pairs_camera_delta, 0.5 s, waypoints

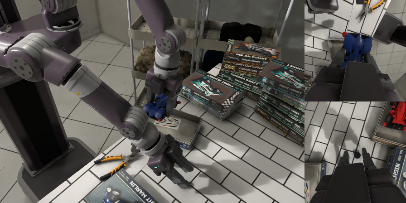R 92 207 708, 62 69 36, -30 64 -70, 42. L 23 18 785, -11 78 61, -84 -40 37, 58. Camera 670, -1 -74 -67

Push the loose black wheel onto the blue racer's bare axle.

R: position x=+2 y=+10 z=+7 rotation rx=-0.1 ry=+0.1 rz=-0.2 | L: position x=+0 y=+0 z=+0 grip=-10
